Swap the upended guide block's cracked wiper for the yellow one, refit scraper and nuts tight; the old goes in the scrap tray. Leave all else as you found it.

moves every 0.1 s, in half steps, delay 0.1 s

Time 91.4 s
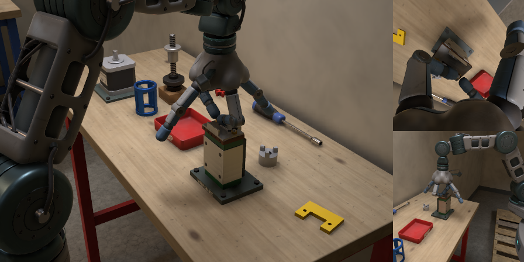C530 R511615456500600500465500594010t500486627i620500641m500514628r382500643e467538401

R500500500500590500500t500505500m500495500e501502498
R500500500500550500500t500503500
R500502500500506500500t500502498i499500501m500497497r501500501
R500502500500452500500i497500503r505500504
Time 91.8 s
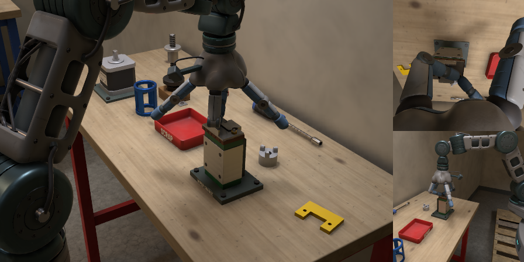C530 R511615456500600500516500599002t500490628i624500638m500511629r376500638e467538401

R500502500500408500500i495500504r507500506
R500502500499388502500i495500504r507500506
R500500500499384502500i496500503r505500504
R500500500500382500500t500502498i494500505r505500504
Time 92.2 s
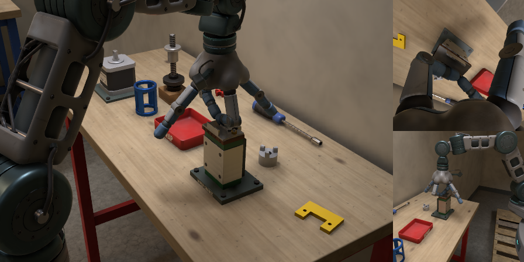C530 R511615456499600500442500582002t500490628i619500642m500511628r383500644e467538401

R500500500501382498500i494500505m500496497r505500503
R500500500500382500500t500503497i493500505m500496496r506500504
R500500500500384500500e503510497
R500500500500384500500i496500503m500494495r505500504
